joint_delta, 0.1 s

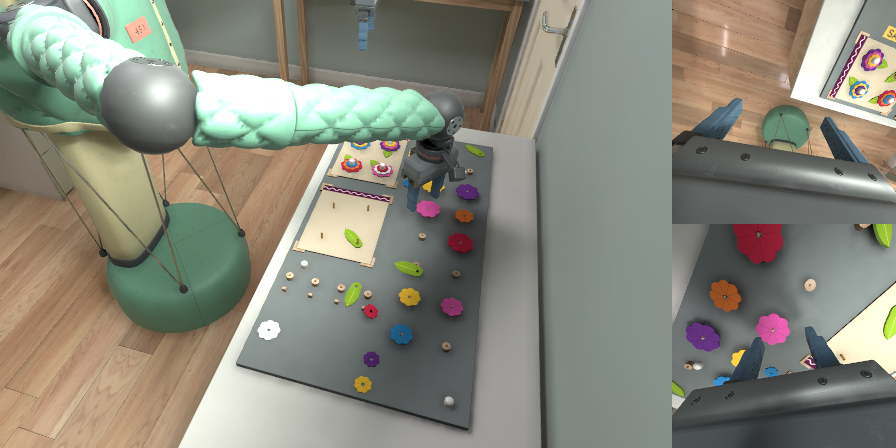R joints 105 39 -119 89 -78 71 86, 873 -253 59, 0 0 -100, -67 -75 0, 58. L joints 94 49 -84 118 -84 96 -110, 668 178 208, 0 0 -100, 0 -100 0, 110. Torso joints 581. Camera 839 -1006 739, -14 68 -72, 98 21 0

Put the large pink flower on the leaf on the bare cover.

R491485505480502500482500 L500500500501500500500500
